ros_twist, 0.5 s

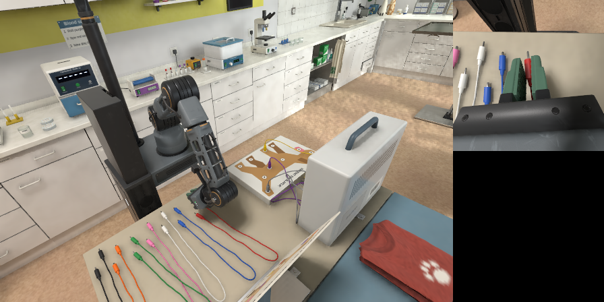R -38 -306 63, -18 82 -54, 98 21 0, 11. Base. Camera -299 -886 699, 49 65 -58, 75 -65 -8

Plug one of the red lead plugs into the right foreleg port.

twist: {linear: {x: 0.170, y: 0.015, z: 0.165}, angular: {x: -0.54, y: -0.09, z: -0.12}}
gripper: {position: 0.000}
cmd_vel: {linear: {x: 0.000, y: 0.000}, angular: {z: 0.000}}
